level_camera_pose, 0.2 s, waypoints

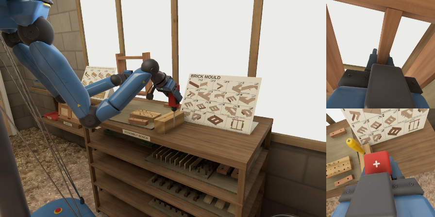R 51 256 994, 48 71 51, 73 0 -69, 46. L -193 221 1533, 55 0 84, 2 100 -1, 22. Base. Camera 455, -1 30 95, 100 3 0
R513564498548571551573500431046 L452555633555500584502600499022 B500500500

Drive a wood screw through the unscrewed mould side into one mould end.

R512564498548571551573500431037 L451555631555500584485598510000
